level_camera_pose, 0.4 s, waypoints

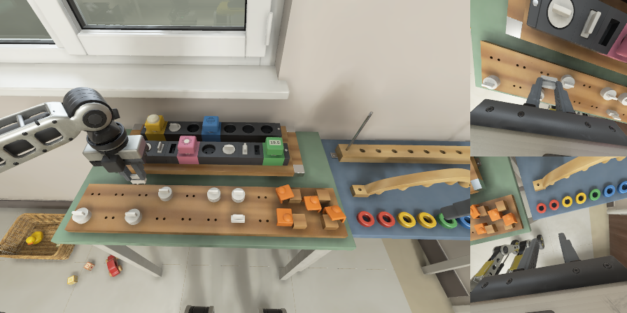R 399 334 141, 1 98 17, 100 0 -3, 40. L -255 435 285, 0 100 0, 100 0 6, 25. Base. Head 2 52. Camera 540, 0 78 62, 100 0 0
R600584285501598517600500497040 L436609321500600500600500506025 B500500500 E500500

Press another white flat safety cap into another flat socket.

R600583285500599517600500497040 L443603332500600500579500562000
